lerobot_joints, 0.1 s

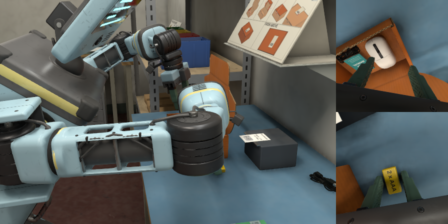R joints 130 16 -93 99 -98 87 -91, 527 -17 15, 21 -1 -98, -9 -100 -1, 36. L joints 150 56 -94 123 -83 91 29, 472 245 130, 24 1 -97, 58 80 15, 67. Torso joints 268. Base. Camera 316 -856 474, 9 94 -32, 99 -10 -3
{"right_j1.pos": 130.2, "right_j2.pos": 16.0, "right_j3.pos": -93.0, "right_j4.pos": 98.9, "right_j5.pos": -98.2, "right_j6.pos": 86.9, "right_j7.pos": -91.3, "right_grip.pos": 33, "left_j1.pos": 149.6, "left_j2.pos": 56.4, "left_j3.pos": -93.7, "left_j4.pos": 122.9, "left_j5.pos": -82.8, "left_j6.pos": 91.4, "left_j7.pos": 29.2, "left_grip.pos": 61, "t1.pos": 267.9, "forward.pos": 0.0, "left.pos": 0.0, "turn_left.pos": 0.0}

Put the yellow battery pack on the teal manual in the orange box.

{"right_j1.pos": 130.2, "right_j2.pos": 16.0, "right_j3.pos": -93.0, "right_j4.pos": 98.9, "right_j5.pos": -98.2, "right_j6.pos": 86.9, "right_j7.pos": -91.3, "right_grip.pos": 29, "left_j1.pos": 149.6, "left_j2.pos": 56.4, "left_j3.pos": -93.7, "left_j4.pos": 122.8, "left_j5.pos": -82.8, "left_j6.pos": 91.4, "left_j7.pos": 29.2, "left_grip.pos": 61, "t1.pos": 267.9, "forward.pos": -0.1, "left.pos": 0.1, "turn_left.pos": 0.0}
